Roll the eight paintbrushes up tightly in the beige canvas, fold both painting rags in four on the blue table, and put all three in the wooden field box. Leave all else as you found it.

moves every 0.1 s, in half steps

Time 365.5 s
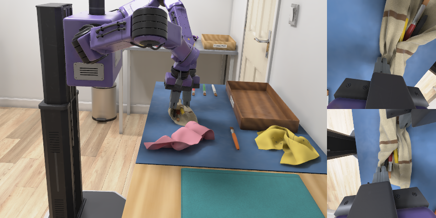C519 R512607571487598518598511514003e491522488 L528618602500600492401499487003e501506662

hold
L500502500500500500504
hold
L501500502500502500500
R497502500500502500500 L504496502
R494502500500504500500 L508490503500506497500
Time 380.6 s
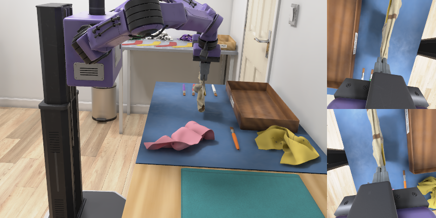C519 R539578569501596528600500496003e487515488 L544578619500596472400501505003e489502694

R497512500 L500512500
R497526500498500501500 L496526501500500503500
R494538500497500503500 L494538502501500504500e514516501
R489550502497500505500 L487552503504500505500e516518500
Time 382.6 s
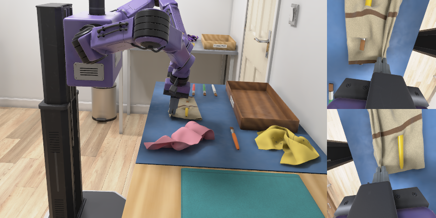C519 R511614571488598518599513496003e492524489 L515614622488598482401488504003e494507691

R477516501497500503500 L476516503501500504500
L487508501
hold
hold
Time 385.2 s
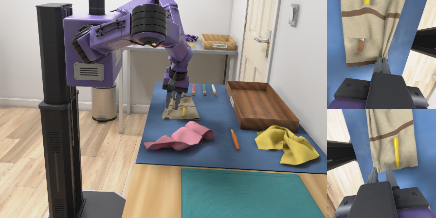C519 R511608571490598519599511496025e490520489 L512616622486597483401487504003e495508690

R571448512502500487505e504488510
R570468513504500486500
R559484510504500486500
R536496505502500490500
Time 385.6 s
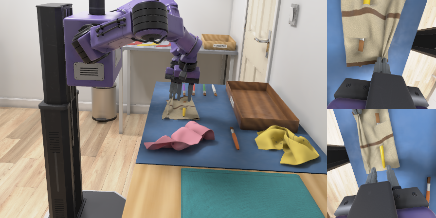C519 R523600574498598521600503496030e491519490 L512616622486597483401487504003e495508690

hold
R506500500
hold
hold
hold
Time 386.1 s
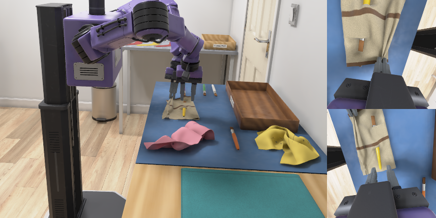C519 R526600574500598521600500496030e491519491 L512616622486597483401487504003e495508690

R498500501499500498497
R498504501494500500497
R496510501490502501500
R496518501483504502500
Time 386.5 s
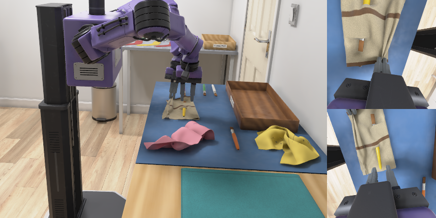C519 R526601574501598518600500496027e492518492 L512616622486597483401487504003e495508690

R493528504477504501495
R494536505474504501500
R495542507474504501500
R495552507482504500500e535508549
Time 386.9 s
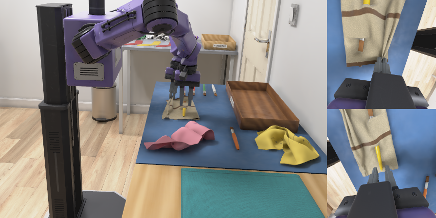C519 R524607575500600503600500493022e497515502 L512616622486597483401487504003e495508690

R495558507490502501500e530520535
R495556504e524526522
R497546503e517520517
R498528501e509512508
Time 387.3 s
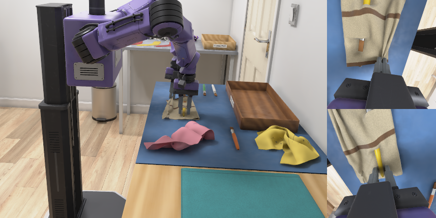C519 R524616576499600500600501493022e502518507 L512616622486597483401487504003e495508690

R498514501e504506505
R500504500499500498500e501502502
R500500500499500498497
R500500500500500500509
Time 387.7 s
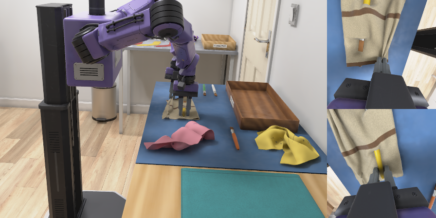C519 R524617576500600500600500493020e502519507 L512616622486597483401487504003e495508690

hold
hold
hold
hold
R500500500500500500496
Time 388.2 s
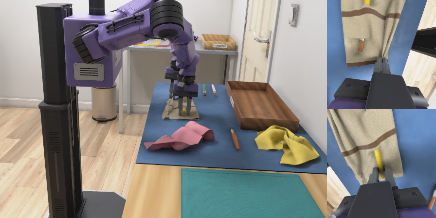C519 R524617576500600500600500493021e502519507 L512616622486597483401487504003e495508690

hold
R500500500500500500496
hold
R498498501500500500497
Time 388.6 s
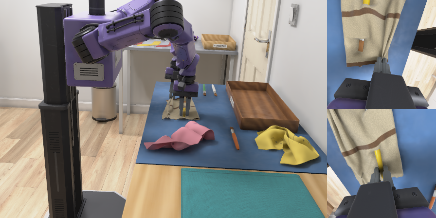C519 R524617576500600500600500493012e502519507 L512616622486597483401487504003e495508690

hold
hold
R500500500
R500500500500500500497
hold
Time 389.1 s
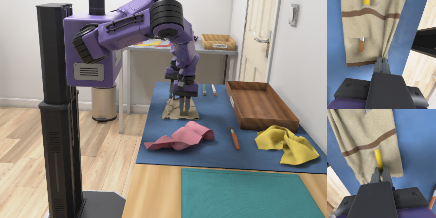C519 R524617576500600500600500493011e502519507 L512616622486597483401487504003e495508690

hold
hold
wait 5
R500498494500498500500
R499496490
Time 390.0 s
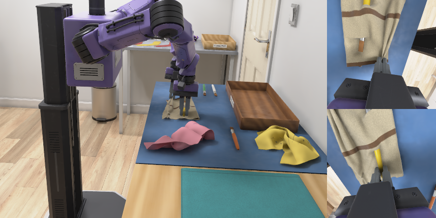C519 R524617576500600500600500493011e502519507 L512616622486597483401487504003e495508690

R501492480503494500500
R503488470504494499500
R506488461504492499500
R507488454504492499500
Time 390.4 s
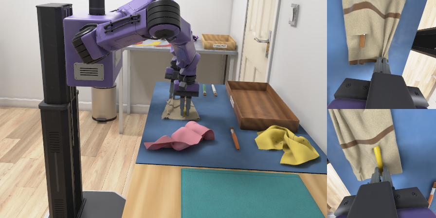C519 R524616572500600502600500496011e499519502 L512616622486597482401487504003e495508690

R508490451504492499500
R509490452504494499500e468514448
R510490451503494500500
R510492451503494500500
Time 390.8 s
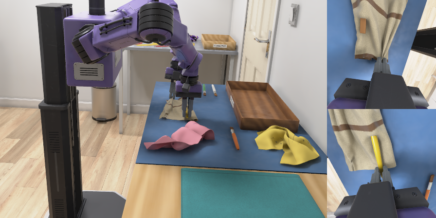C519 R526614563500600505600500501011e494520493 L512616622486597482401487504003e495508690

R510492451503494500500
R510494451
R512494453503494500500
R512494453504494499500
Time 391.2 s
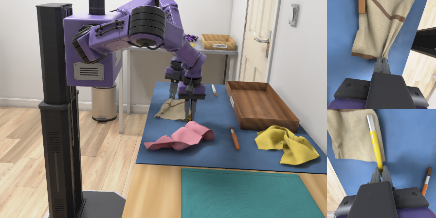C519 R528613555500600507600500504011e488522486 L512616622486597482401487504003e495508690

R510494451504494499500
R510494451504494499500
R510494454e467520468
R510496460502494499500
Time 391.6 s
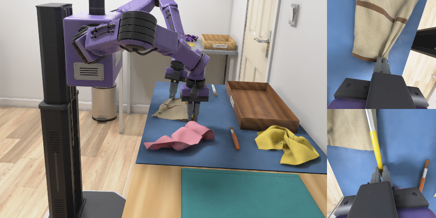C519 R530612547500600509600499508011e482525480 L512616622486597483401487504003e495508690

R506498468
R504498478502496499500
hold
hold
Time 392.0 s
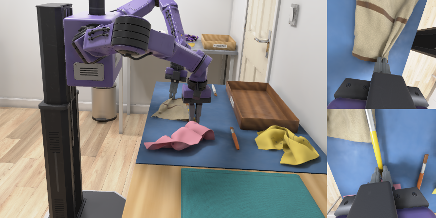C519 R531611542501599510599498510011e479527477 L512616622486597483401487504003e495508690

R500500500
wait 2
R504488499
R513474494
R533456477
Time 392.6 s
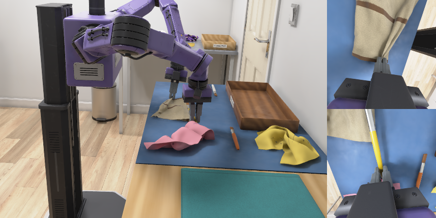C519 R532610542501599510599498510011e479527477 L512616622486597483401487504003e495508690

R552448460500502500500
R569454440497504500500
R579468426496508498500
R584486419493508498500
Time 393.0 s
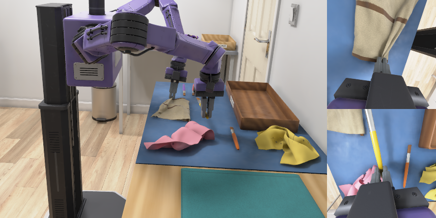C519 R542602534501600509600498508011e478525478 L512616622486597483401487504003e495508690

R585500415493510495500e518510508
R584512414493508495500
R581522413493508495500
R578532413493508495500
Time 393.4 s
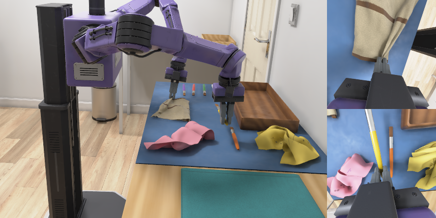C519 R556603519503600506600497504011e482526480 L512616622486597483401487504003e495508690

R575544416490510495500
R569556424490510495500
R558564433492510494500
R542562453
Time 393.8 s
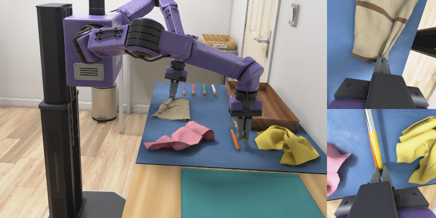C519 R568611506505600501600495498011e489530484 L512616622486597483401487504003e495508690

R525550473
R511532488
hold
hold
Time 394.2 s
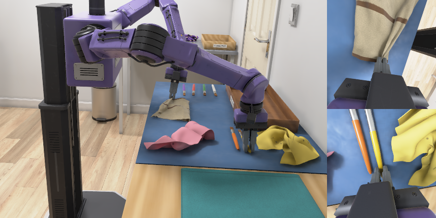C519 R572618503507600500600493497011e491533485 L512616622486597483401487504003e495508690

hold
R498500501500500500513
hold
hold
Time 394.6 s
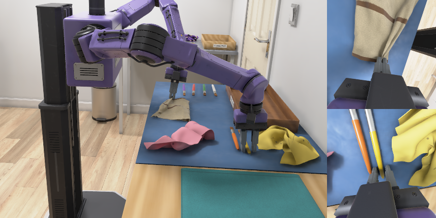C519 R571618503507600500600493497024e491533485 L512616622486597483401487504003e495508690

hold
R500498500
R500492500
R498480501e496498495
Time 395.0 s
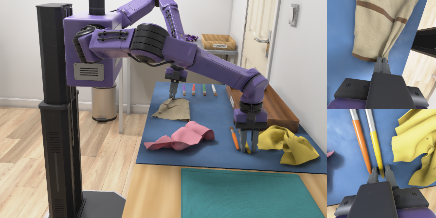C519 R571618503507600500600493497024e491533485 L512616622486597483401487504003e495508690

R492460507501500502500e486490491
R483444514504500502500
R465430530
R450426546507500502500
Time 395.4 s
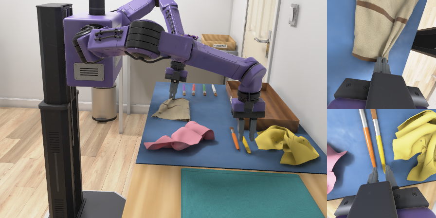C519 R568608506506600502600494497024e488530483 L512616622486597483401486504003e495508690

R433432561
R423442570507500505500
R416454574507500505500e454482474
R414464578507500505503e458490476
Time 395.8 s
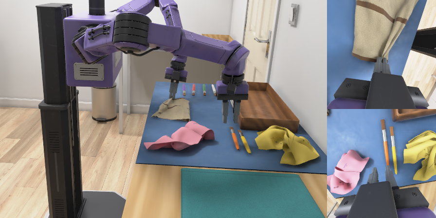C519 R557599516506600505600495496024e480525478 L512616622486597483401487504003e495508690

R411474580505500503500e460492479
R409480582505500503500e467494484
R408484583e473496487
R408490583505500503500
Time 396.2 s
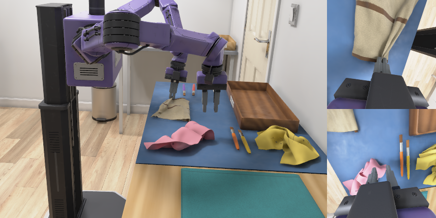C519 R542595529505600508600496496027e474524475 L512616622486597483401487504003e495508690

R411494583505500503500
R411498583505500503500
R411502583505500503500
R409506584505498503500
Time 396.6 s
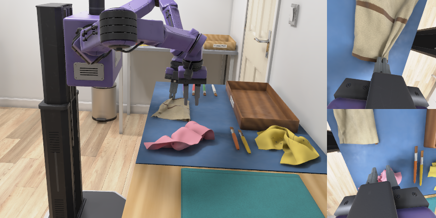C519 R527594543504599510600496496027e471523474 L512616622486597483401487504003e495508690

R409508584505500503500
R410512586505500503500
R412516585507500505500e528482523
R416522584e538480528
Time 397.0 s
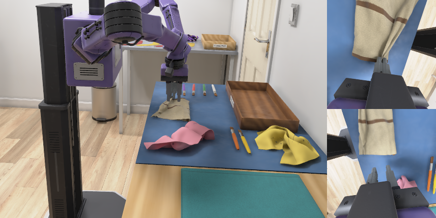C519 R510596558502599513600498496027e474519477 L512616622486597483401487504003e495508690

R427524574507498505500
R442526564507500505500
R460522548
R476518534504500502500
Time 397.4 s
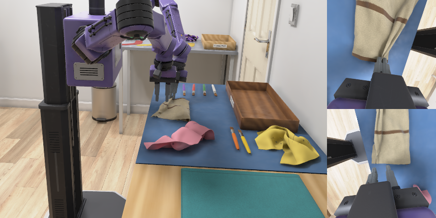C519 R501600568501599516600500496027e481516483 L512616622486597483401487504003e495508690

R489510518
hold
hold
R498500501
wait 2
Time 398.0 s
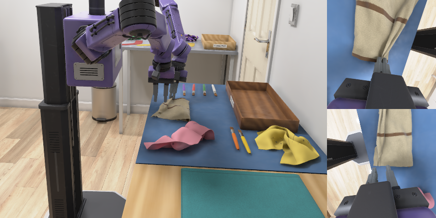C519 R500601570500599517600500496027e483515485 L512616622486597483401487504003e495508690

hold
R497506500500502503500
R494516500498506504503
R491528505498512507500
R492540509495514510500
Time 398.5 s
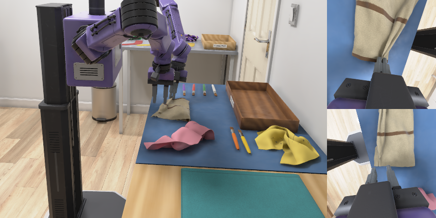C519 R499603570499599516600502495030e484515486 L512616622486597483401487504003e495508690

R492548515494516511500
R492552518494516511500e548510543
R489552518494516511500e547514542
R490550516495516510503e541518538
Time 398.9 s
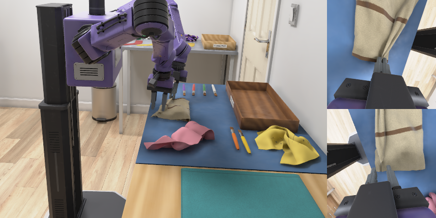C519 R498612573494599513598508484030e492516493 L512616622486597483401487504003e495508690

R494544511497514508500
R497534505495512507500 L500500500
R498520501498508504500
hold
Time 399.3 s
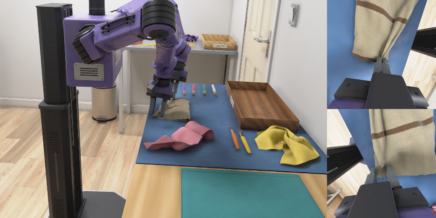C519 R497618574490599510596512476033e496518498 L512616622486597483401487504003e495508690

hold
hold
hold
hold
R500506500500500503495
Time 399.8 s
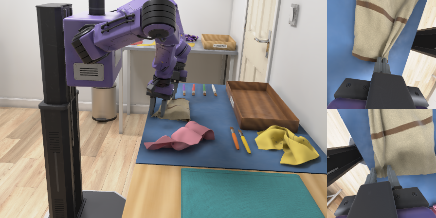C519 R497618574491599511596512476033e496518498 L512616622486597483401487504003e495508690

hold
R502506499501500502495
R503506500501500502495
R503506500501500502495
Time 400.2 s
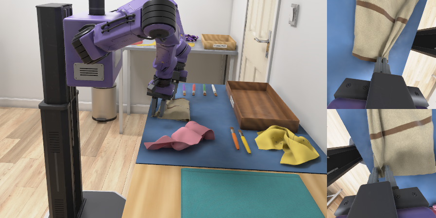C519 R497618574490599510596512476023e496518498 L512616622486597483401487504003e495508690

R503504500501500502495
R502504499501498502495
R502504499501498502495
R502504499501500502495
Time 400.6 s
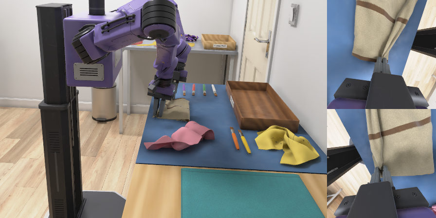C519 R498618574490599510596512476012e497518498 L512616622486597483401487504003e495508690

R503504500500500500496
R502504499500500500497
R502504499500500500497
hold
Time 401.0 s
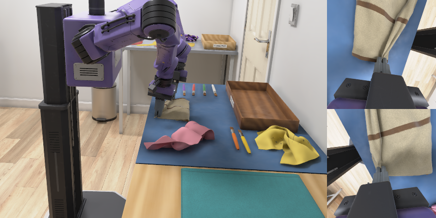C519 R498618574490599510596512476003e497518498 L512616622486597483401487504003e495508690

hold
hold
R502498499 L500496500
R503492500502498499500 L500490500502500499500
R504480499502496499500 L500480500
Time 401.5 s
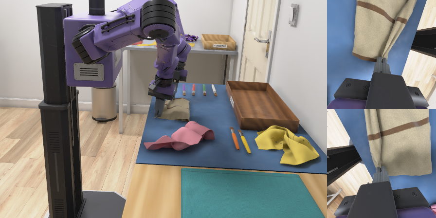C519 R498618574490599511596512476003e496518498 L512615622487598483401487504003e494507691

R504464499502494499500 L500470500
R506452498502494499500 L502460499502500499500
R509446498502494499500e476484478 L502454499
R513444497502494499500e475488477 L503450497500500497500
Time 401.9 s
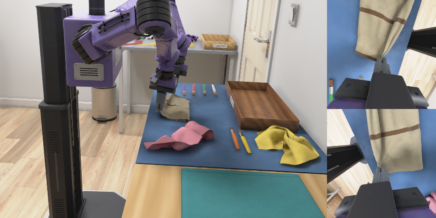C519 R500610574491599511597511480003e493515495 L513608622488598484401488504003e491504691

R516442494502492499500 L505450496
R519442494502492499500 L505450496500500497500
R519444494502492499500 L505450496502500499500
R522444494502492499500 L506450495
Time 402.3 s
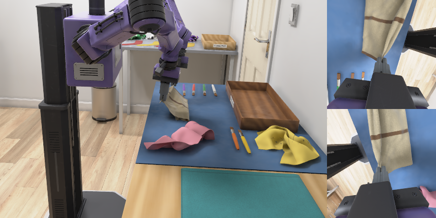C519 R503600573491599512598511484003e488513492 L513600621489598484401490504003e487501693

R523446493502492499500 L506450495502500499500
R526446493503494497500 L509450495502500499500e484488506
R526448493500494497500 L509450495502500496500
R527448495500492497500 L512452495
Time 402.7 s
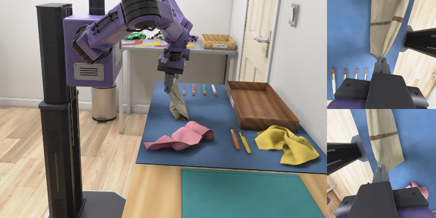C519 R507591572492599513599509488003e485511489 L515591620491598485400491504003e484498694

R529448493500492497500e489496494 L512452495
R532450494503492497500 L512452495502500499500
R534452494503492497500 L513452494502500499500
R534458494503492497500 L513456497502500496500
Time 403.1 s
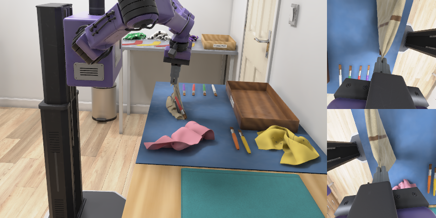C519 R512582571493599514599508493003e483510488 L517583620492599485400492504003e481495693

R531462497502492499500 L511460498
R524472497502494499500 L510470499
R518482500 L507480499
hold
